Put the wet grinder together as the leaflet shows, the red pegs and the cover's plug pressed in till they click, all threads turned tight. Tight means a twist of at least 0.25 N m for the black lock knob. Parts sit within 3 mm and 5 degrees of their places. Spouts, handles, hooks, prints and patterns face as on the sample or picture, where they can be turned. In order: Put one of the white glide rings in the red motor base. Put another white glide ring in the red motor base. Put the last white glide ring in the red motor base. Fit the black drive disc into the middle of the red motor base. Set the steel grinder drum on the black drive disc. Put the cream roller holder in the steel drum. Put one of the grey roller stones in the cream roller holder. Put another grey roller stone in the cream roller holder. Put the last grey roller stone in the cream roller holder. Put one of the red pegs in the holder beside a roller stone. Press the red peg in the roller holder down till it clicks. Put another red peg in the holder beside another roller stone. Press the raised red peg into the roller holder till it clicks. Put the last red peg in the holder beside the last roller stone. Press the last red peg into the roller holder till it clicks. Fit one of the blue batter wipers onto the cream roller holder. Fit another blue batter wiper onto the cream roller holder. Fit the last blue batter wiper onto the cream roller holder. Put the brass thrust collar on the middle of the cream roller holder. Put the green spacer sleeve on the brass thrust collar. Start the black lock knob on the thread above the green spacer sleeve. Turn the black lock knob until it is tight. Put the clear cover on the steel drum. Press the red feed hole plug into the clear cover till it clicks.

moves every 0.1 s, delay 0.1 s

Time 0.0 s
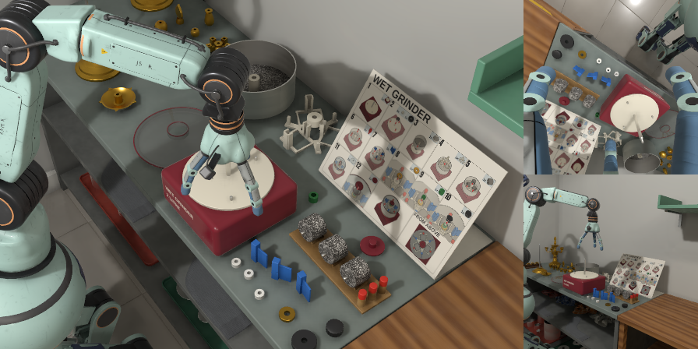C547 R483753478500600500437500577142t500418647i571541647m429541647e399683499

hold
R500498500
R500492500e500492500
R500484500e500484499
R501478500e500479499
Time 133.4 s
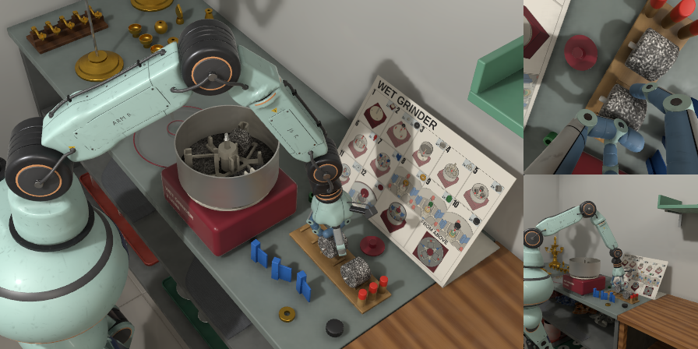C547 R541827504521598499419517443053t500528603i532517647m466518647e475696500

R493484503500493501500
R488475506500489502500
R485468508500485502500
R483462509499483502500
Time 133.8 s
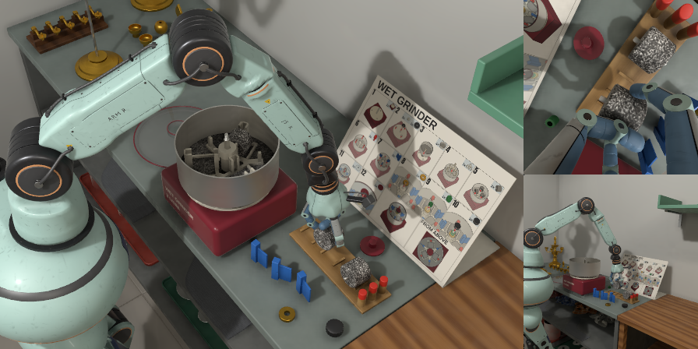C547 R537819506519598502427516433053t500528603i532517647m466519647e472691500

R481461509499482503500
R481460509499482504500
R482461509499482503500
R482461510500481503500
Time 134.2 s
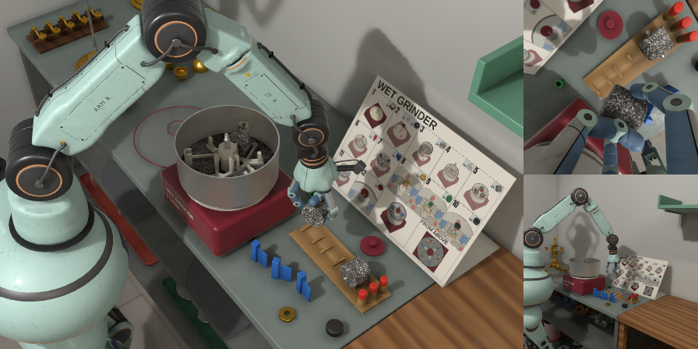C547 R530802510515599505447512416053t500528603i532517647m466519647e461678499

R482461510500481503500
R482460510499482503500
R481460509499482503500
R480463510499482503500
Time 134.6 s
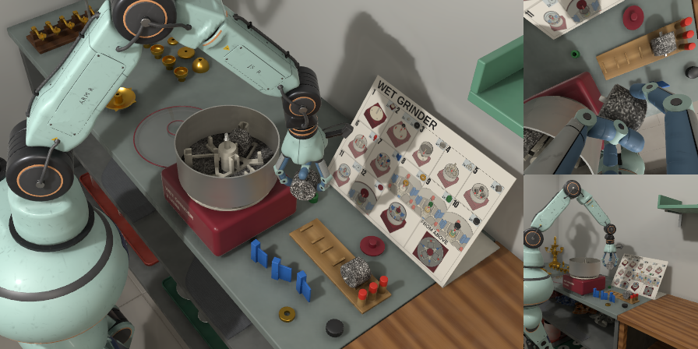C547 R521785515509599508472510404053t500528603i532517647m466519647e450668499

R479467511500482503500
R477472512500482503500
R474478514500482503500
R470485516501482503500
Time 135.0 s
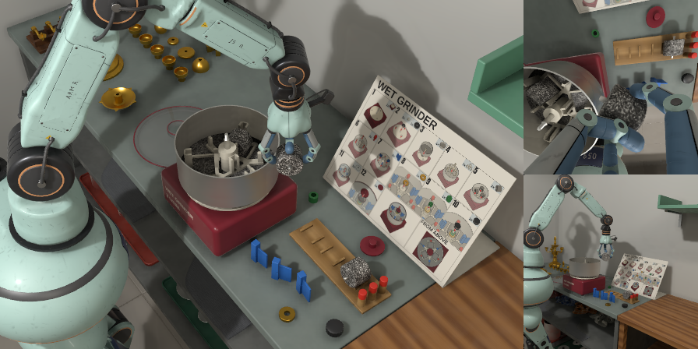C547 R512772520503600509499509400053t500528603i532517647m466519647e439661499

R467491517501482502500
R465497518501482502500
R464501519502482502500
R467507517503481502500
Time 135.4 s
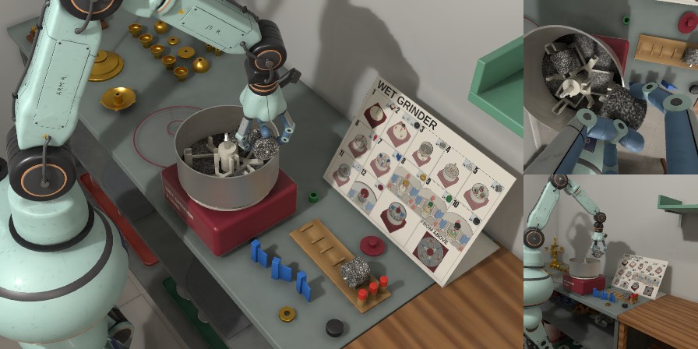C547 R497769528498599511526511404053t500528603i532517647m466519647e430657499

R472512514503482502500
R481519510502484502500
R490522506502486502500
R496520502502489501500
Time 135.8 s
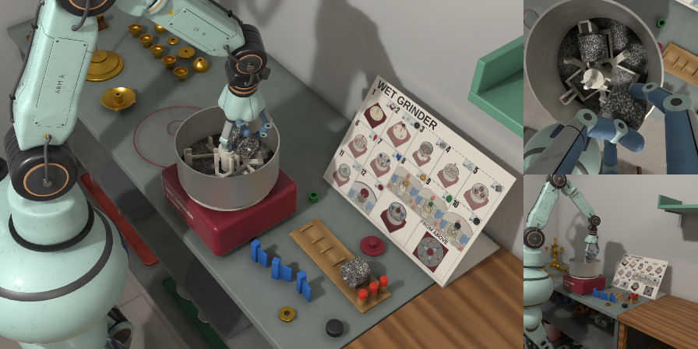C547 R486776534492599513550515415053t500528603i532517647m466519647e427656501

R499513500501493500500
R499506500
hold
R500499500
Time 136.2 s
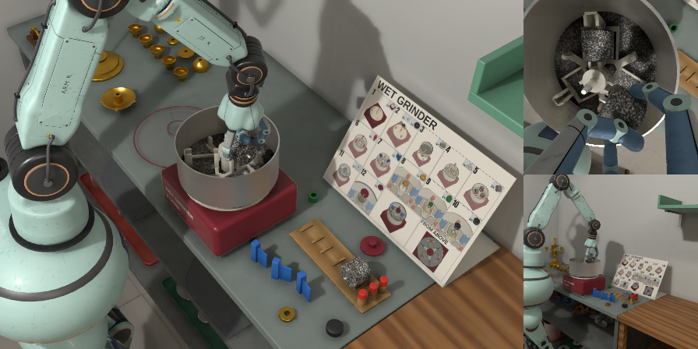C547 R485781534491599514557517420053t500528603i532517647m466519647e432658503

hold
R500500499
R501507499
R501515498501500501500
R500519498
R500518499
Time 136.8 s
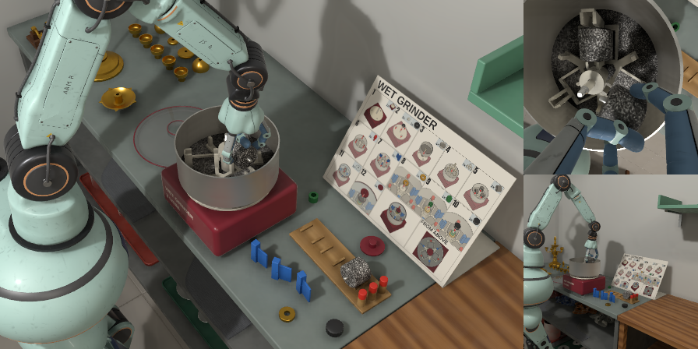C547 R485784534490598515557518420053t500528603i532517647m466519647e434660503

R500516500
R500513500
R500513500
R500513500
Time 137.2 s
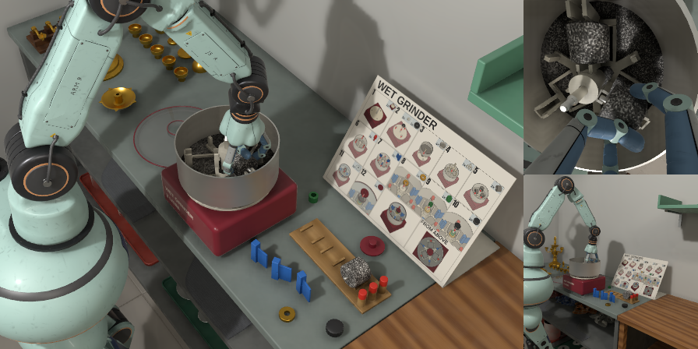C547 R485792534490598515557518420053t500528603i532517647m466519647e439663505

R500513500
R500510500
R500505500
R500501500
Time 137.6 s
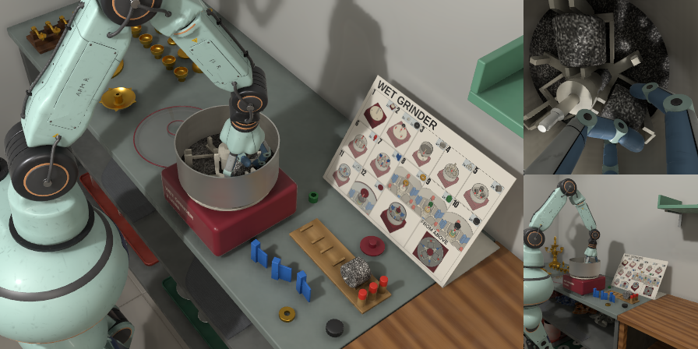C547 R485798534490598515557518420053t500528603i532517647m466519647e443665507

hold
hold
Ri506504500m496503500
Ri510506500m493504500
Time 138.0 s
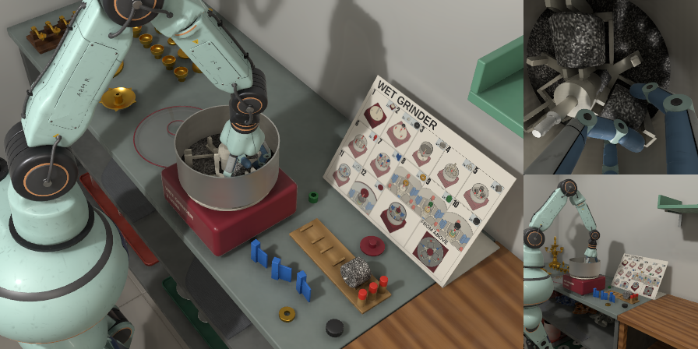C547 R485798534490598515557518420053t500528603i532517647m466519647e443665507

Ri512507500m491505500
R500500500i506503500m495503500
Ri499499500m501500500
Ri495498500
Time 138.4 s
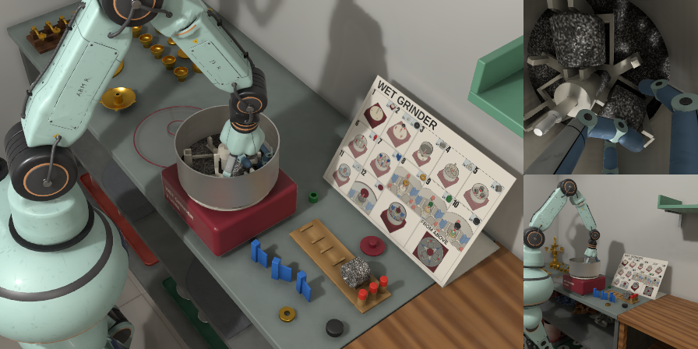C547 R485798534490598515557518420067t500528603i543524647m459523647e443665507

Rm504498500
Ri497499499m502499499
hold
hold
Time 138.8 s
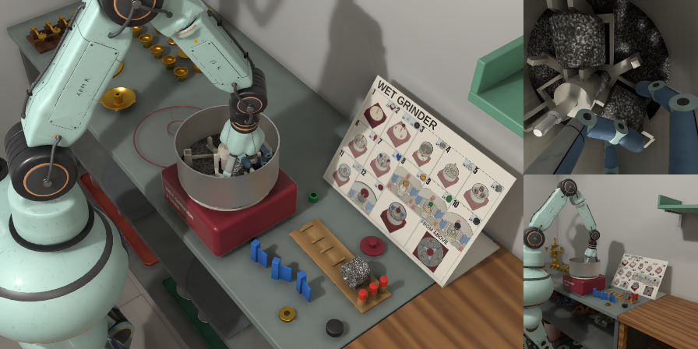C547 R485798534490598515557518420061t500528603i538522647m462522647e443665507

R500491500
R500482500
R500476500
R500472500500497500500
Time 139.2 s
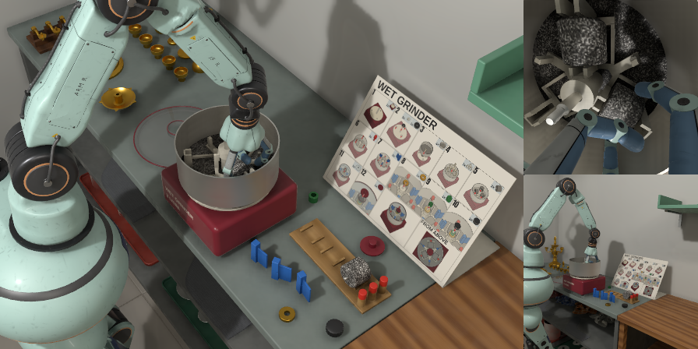C547 R485794534490598515557518420060t500528603i537521646m462522646e441664506

R501468499499492498500
R503467497498487497500
R511474490498483498500
R521484483498481498500
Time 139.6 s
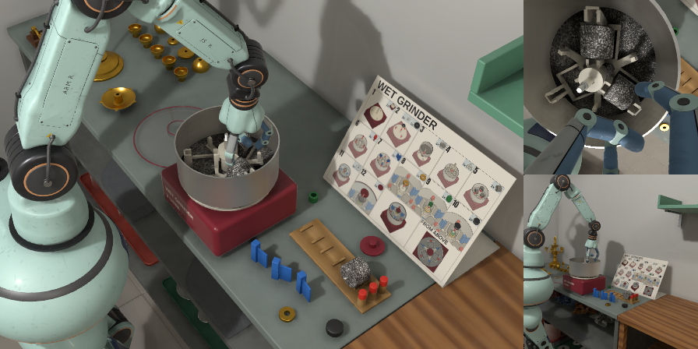C547 R486781533491599512566515427060t500528603i537521646m462522646e432658503

R530492477498481498500
R532498475498482498500
R532503475498482498500
R531508476497481498500
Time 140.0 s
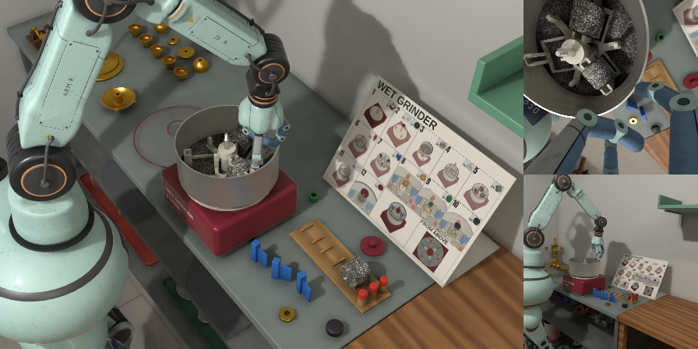C547 R497776524491599508585511448060t500528603i537521646m462522646e436660501

R530515477497481498500
R528520478497482498500
R528523478497482499500
R527525479497482499500
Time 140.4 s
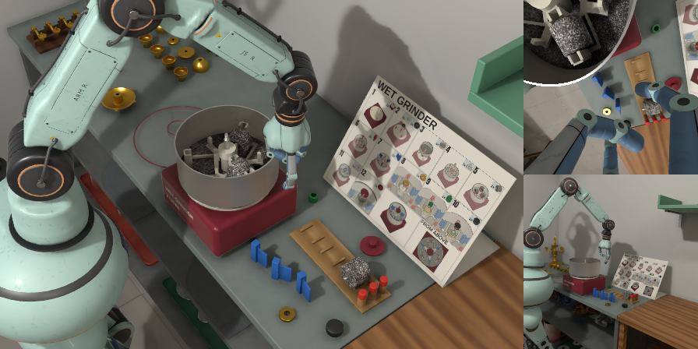C547 R510782513492600501596508474060t500528603i537521646m462522646e447666500

R526526480498482499500
R526526479498481499500
R527527479497481499500
R527527479497482499500
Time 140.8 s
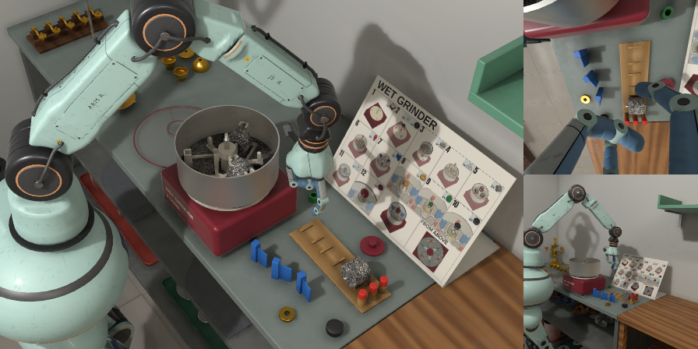C547 R522794503493600496600507502060t500528603i537521646m462522646e459675498

R527527479497482499500
R527526479497481499500
R527526479497481499500
R526526479497482499500
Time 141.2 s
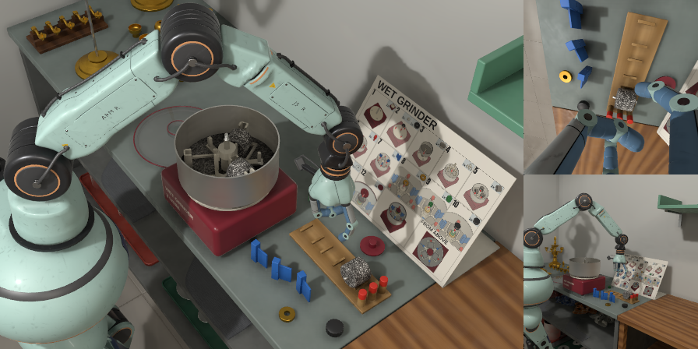C547 R534806494495599490595507529060t500528603i537521646m462522646e470687496

R524524480497484499500
R521521484498486499500
R513518490499490500500
R506514495499495500500
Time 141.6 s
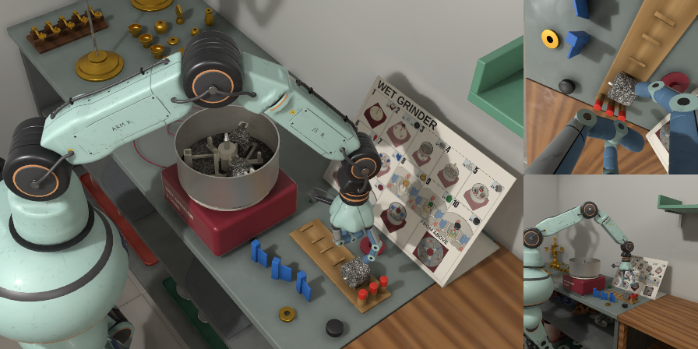C547 R544816485499599486585509552060t500528603i537521646m462522646e477698493

R502507498
R500502500500500499500
hold
R500500500
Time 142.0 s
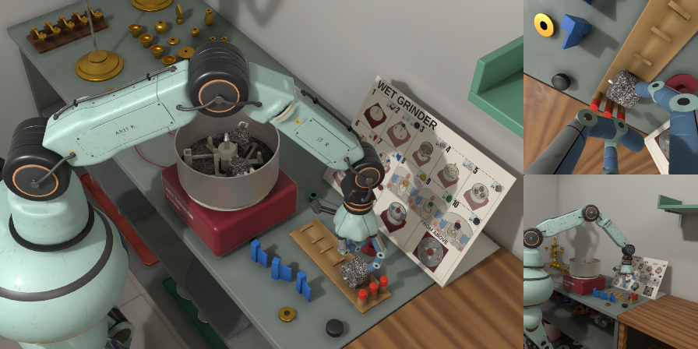C547 R546820484499599485583509556060t500528603i537521646m462522646e479702492

R500501500
R499507502
R498514503500501500500
R499517503
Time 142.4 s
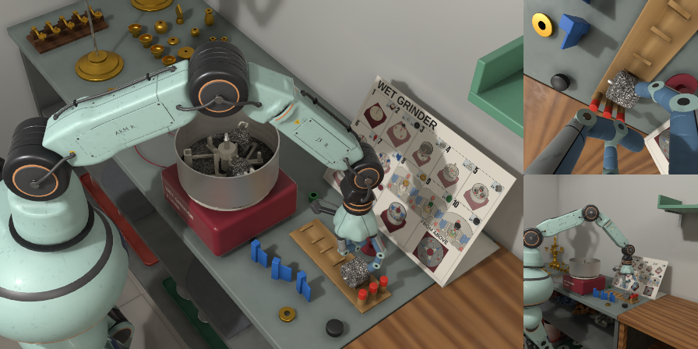C547 R546821484500599485583509556060t500528603i537521646m462522646e479702492

R500517501
R500516499
R501516499
R501515499
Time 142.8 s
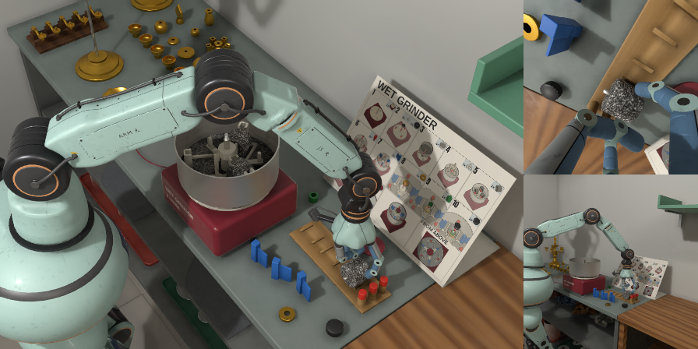C547 R545829485499599485583509555060t500528603i537521646m462522646e482707493

R501512499
R501507499
hold
hold
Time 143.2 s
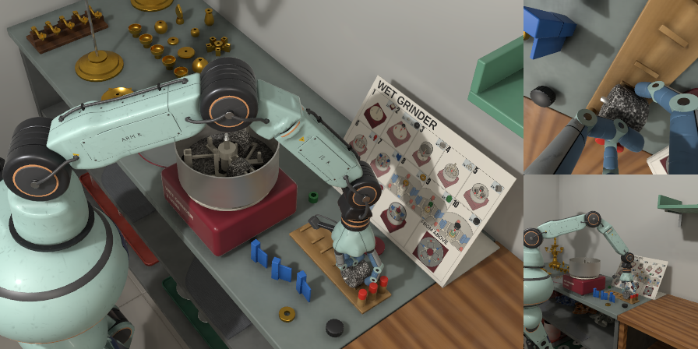C547 R546834484499599485583509555060t500528603i537521646m462522646e483711493

hold
Ri494497500m507496500
hold
hold
Ri494497500m506497500
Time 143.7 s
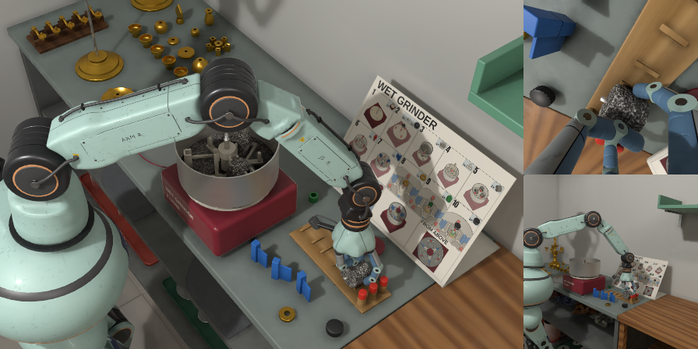C547 R546834484500599485583509555056t500528603i534520647m466519647e483711493

Ri491496500m509497500
Ri489495499m511496499
Ri487495498m514497497
Ri485496496m515498496
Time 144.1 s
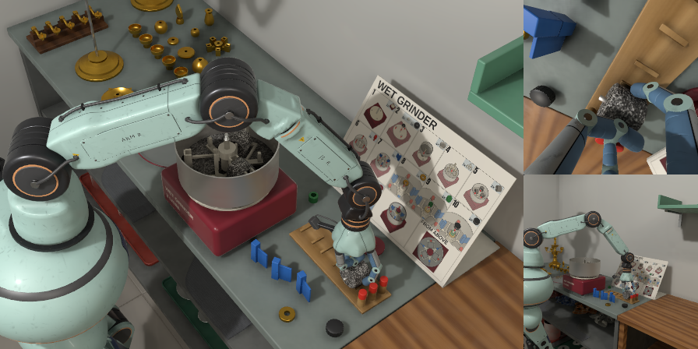C547 R546834484500599485583508555053t500528603i533517648m466517648e483711493

Ri484498496m516500496
hold
hold
R500492500
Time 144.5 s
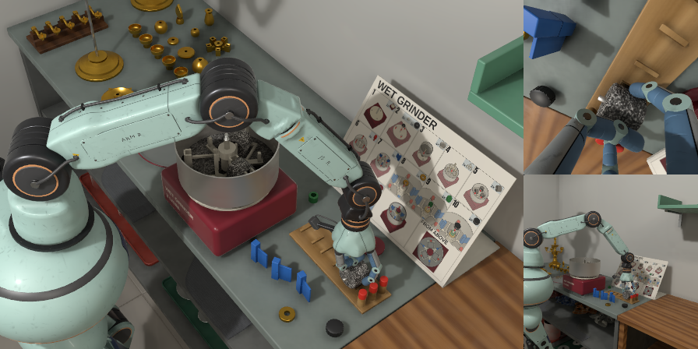C547 R546834484500599485583509555052t500528603i533516647m467518647e483711493

R498483500
R491476503500501500500
R483472505500503500500
R474468508501504500500
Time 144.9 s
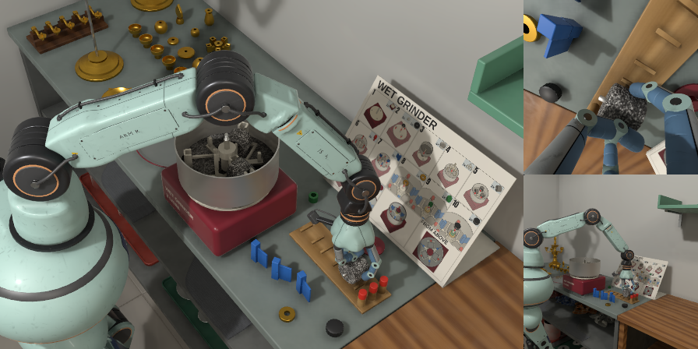C547 R544828485499599485584509554053t500528603i533516647m467519647e481706493

R466466510501505500500
R463466511501505501500
R463466511502505501500
R463466511502505501500
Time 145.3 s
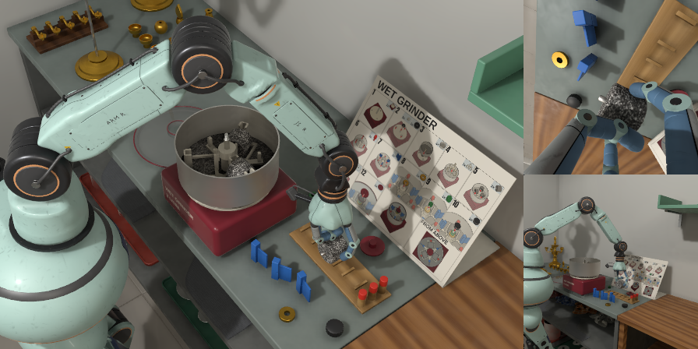C547 R531814489499599487587508549053t500528603i533516647m467519647e471688495

R462465511501506501500
R462465511501506501500
R463466511502505501500
R463466511502505502500
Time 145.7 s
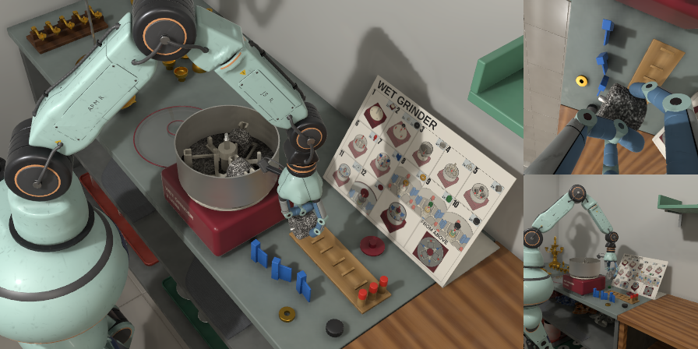C547 R515799494498599489591507541053t500528603i533516647m467519647e456673496

R463466511501505502500
R463466511501505501500
R464467512502506501500
R463470515502506501500
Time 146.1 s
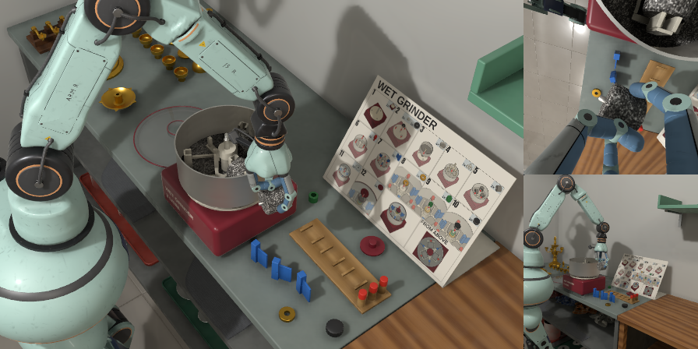C547 R498784499496600491594507535053t500528603i533516647m467519647e438661496

R462473519501506501500
R462479525501506502500
R463486531502507502500
R466495536502507501500
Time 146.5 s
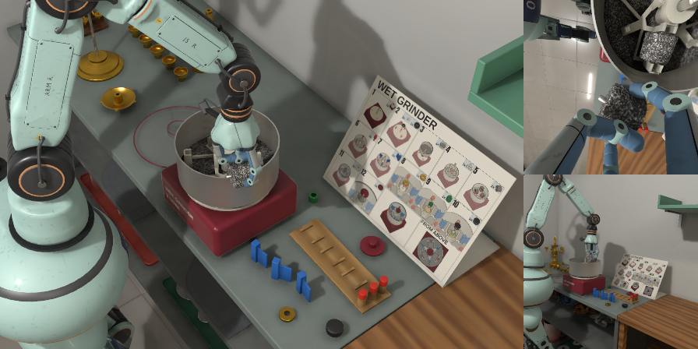C547 R482773507494600493596507526053t500528603i533516647m467519647e421653496

R469503539502506501500
R474510541502506501500
R478515542502506501500
R481517539502505501500
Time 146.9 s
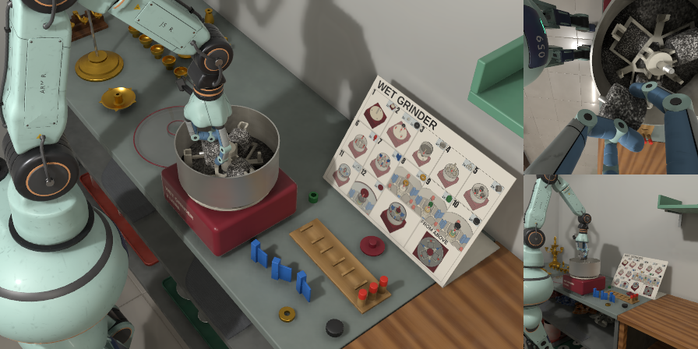C547 R468774524493600496598507516053t500528603i533516647m467519647e415652497

R485515533502504501500
R490511524502503501500
R494507516
R497502508
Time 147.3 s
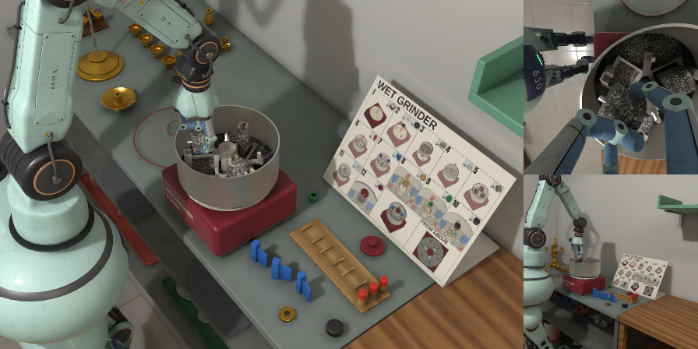C547 R461780538492600498599508510053t500528603i533516647m467519647e418654503

R499500502
hold
hold
R501501500500502502500
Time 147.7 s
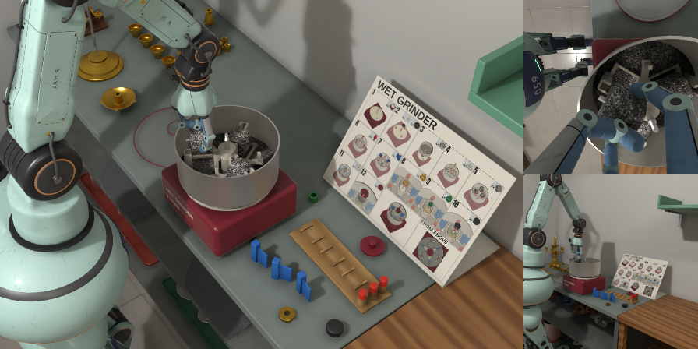C547 R461781540492600499599509510053t500528603i533516647m467519647e419654504

R502505500500504504500
R502511500500503503500
R501516500500502502500
R500517500
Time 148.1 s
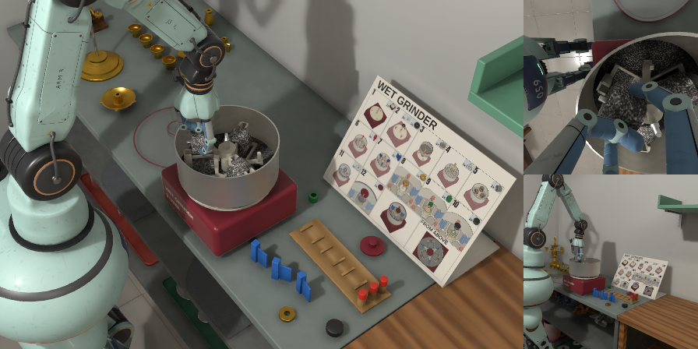C547 R461784540488599499599513506053t500528603i533516647m467519647e422656506

R500515500
R500512500
R500511500
R500512500
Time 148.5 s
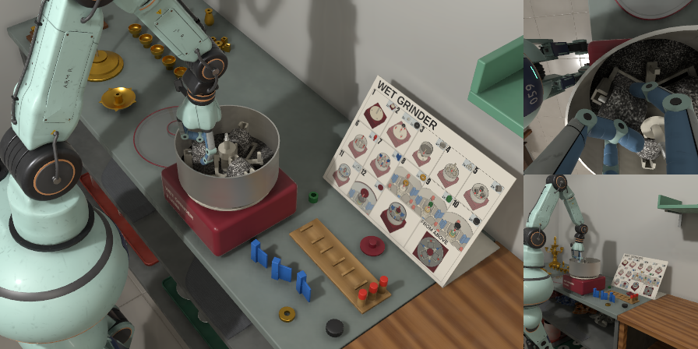C547 R461791540486599499599514505053t500528603i533516647m467519647e428658510

R500513500
R500512500
R500509500
R500504500
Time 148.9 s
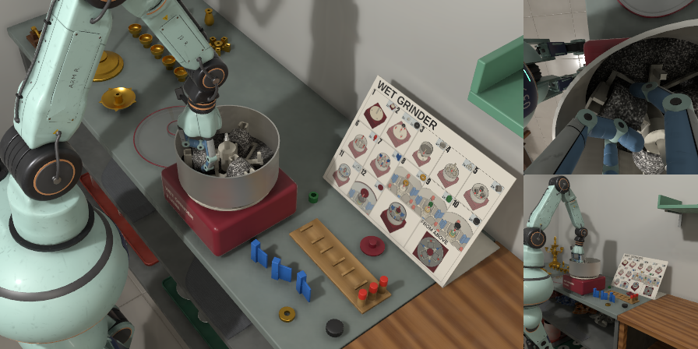C547 R461797540486599499599514505053t500528603i533516647m467519647e431661513

hold
hold
hold
Ri506504500m496503500
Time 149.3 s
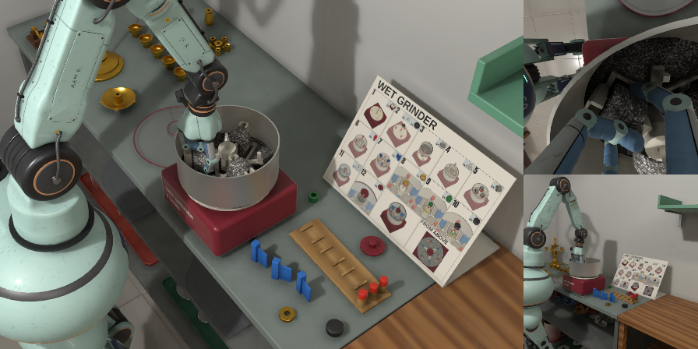C547 R461798540487599499599514505053t500528603i533516647m467519647e432662513

Ri510506500m493504500
Ri512507500m491505500
R500501500i506504500m495502500
Ri498500500m500499500
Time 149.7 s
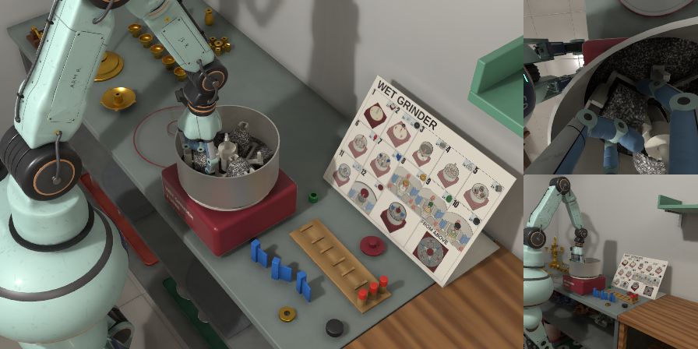C547 R461798540487599499599513505066t500528603i543522648m460523647e432661513

Ri495499499m503498499
Ri495499499
hold
hold
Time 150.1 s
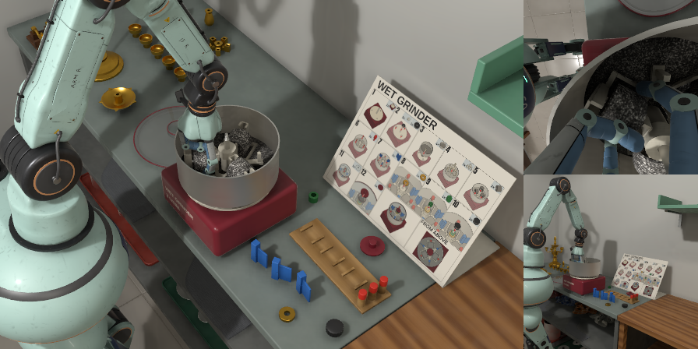C547 R461798540487599499599513506061t500528603i539522647m462522647e432662513

hold
R500489500
R500478500
R500468499
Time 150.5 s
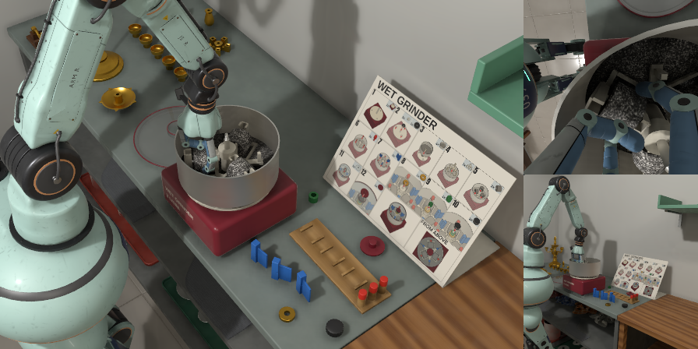C547 R461795540487599499599513506061t500528603i538522647m462522647e431661512

R499464499
R499468500
R500478500499500500500
R501489500
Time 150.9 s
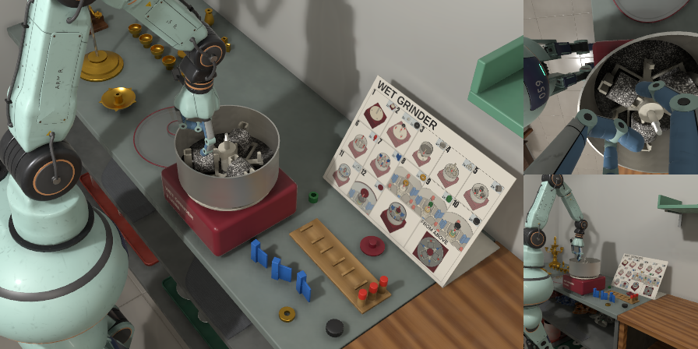C547 R461781540487599500599513506061t500528603i538522647m462522647e422655505

hold
hold
hold
R501492498500501500500t500488519i495497500m505497500
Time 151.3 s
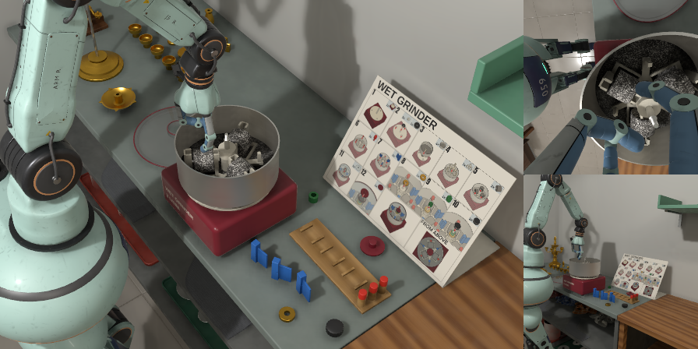C547 R461780540487599499599513505061t500528603i538522647m462522647e420655504

R504485494500502499500t500452544i489494500m510494500
R513486481500503498500m510494500
R522491468499505498500i489494500m511494500
R527496461499505498500i489494500m511494500
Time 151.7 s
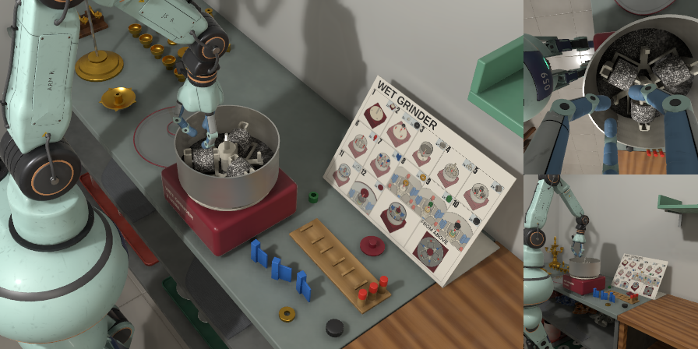C547 R465774534489599499599511502037t500486645i529516647m471516647e417653501

R529498459499505498500i490494500m510494500
R531500459499505498500t500505498i495497497m505497497
R533502460498505498500t500500499i496498500m504498500
R536506463498506497500t500499500
